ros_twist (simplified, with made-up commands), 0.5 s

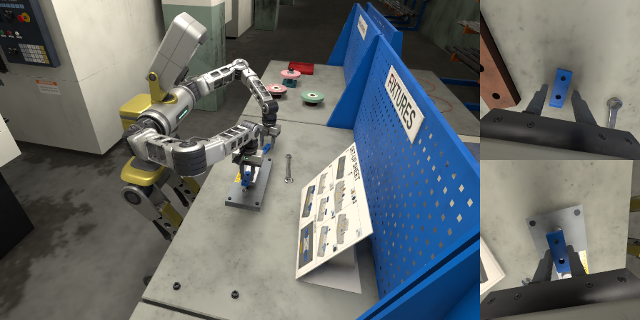R 405 -102 105, 0 0 -100, -100 0 0, 28. L 427 264 28, 0 0 -100, 97 -25 0, 46. Base. Camera 574 -933 797, -19 79 -59, 97 24 2

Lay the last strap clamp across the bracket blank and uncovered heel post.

right_twist: {linear: {x: 0.000, y: 0.000, z: -0.048}, angular: {x: 0.00, y: 0.00, z: 0.00}}
right_gripper: {position: 0.000}
left_twist: {linear: {x: -0.001, y: -0.001, z: -0.023}, angular: {x: 0.00, y: 0.00, z: 0.00}}
left_gripper: {position: 0.046}
cmd_vel: {linear: {x: 0.000, y: 0.000}, angular: {z: 0.000}}
